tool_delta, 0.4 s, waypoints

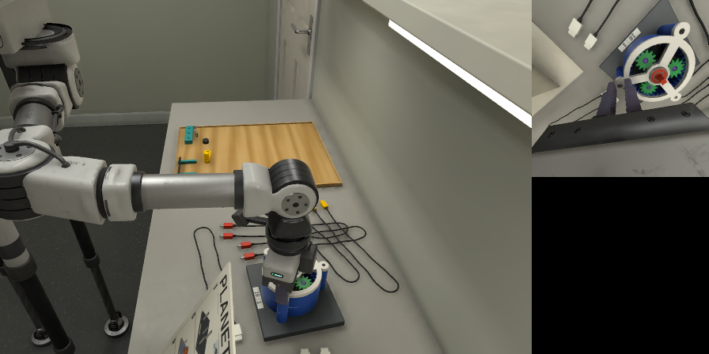R 44 547 417, 1 100 -1, 30 0 95, 15. Base. Camera 641, 1 59 81, 100 -2 0

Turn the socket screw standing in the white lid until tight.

R500500500501500582485 B500500500
